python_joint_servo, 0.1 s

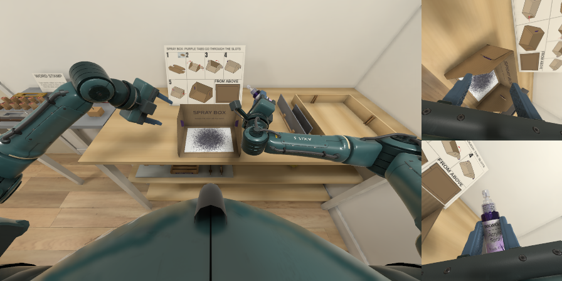R joints 65 38 -89 118 -24 -97 23, 553 -175 988, 96 -29 1, -11 -32 94, 29. L joints 52 50 -41 121 61 -79 -72, 496 162 972, 55 -36 -76, 59 -48 65, 70. Torso joints 341. Base. Head 0 49. Camera 108 0 1266, 66 0 -75, 0 -100 0
right.servo_j([1.142, 0.668, -1.545, 2.054, -0.415, -1.688, 0.401])
right.gripper.move(0.029)
left.servo_j([0.909, 0.866, -0.722, 2.120, 1.065, -1.382, -1.254])
left.gripper.move(0.070)
torso.move(0.341)
base.move(0.000, 0.000, 0.000)
head.move(0.000, 0.849)

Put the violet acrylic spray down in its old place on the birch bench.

right.servo_j([1.126, 0.709, -1.413, 2.053, -0.171, -1.675, 0.495])
right.gripper.move(0.000)
left.servo_j([0.855, 0.990, -0.655, 2.152, 1.193, -1.328, -1.356])
head.move(0.000, 0.846)
